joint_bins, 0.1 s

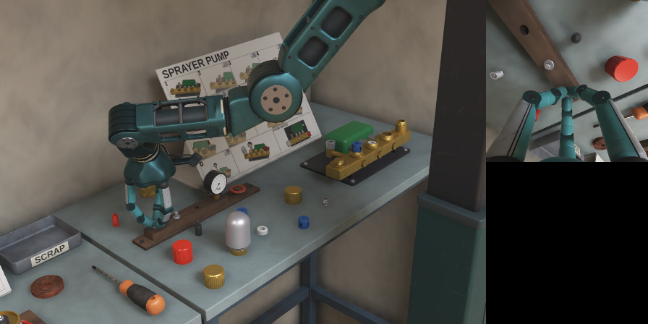R joints -50 30 56 -38 -98 -74, 413 293 44, 0 0 -100, -53 85 0, 3, tips 0 -9 151, 9 5 152, -9 5 152. Torso joints 811. Base. Camera -550 897 707, 68 -59 -44, -67 -74 -3

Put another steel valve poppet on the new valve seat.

129 125 140 127 121 122 0 128 128 128 128 128 128 128 128 128 128 128 128 128
